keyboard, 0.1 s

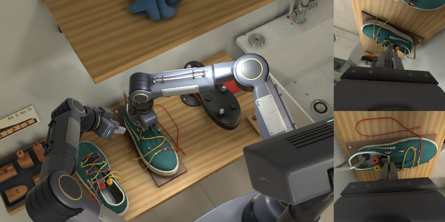R -70 1224 702, 0 100 0, 52 0 -86, 4. L -143 1134 644, 49 82 29, -69 16 71, 22. Base. Camera 2135, 0 85 53, 100 -1 0

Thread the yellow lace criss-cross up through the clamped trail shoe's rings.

R> d3 w2 x4 L> k3 q4 l2
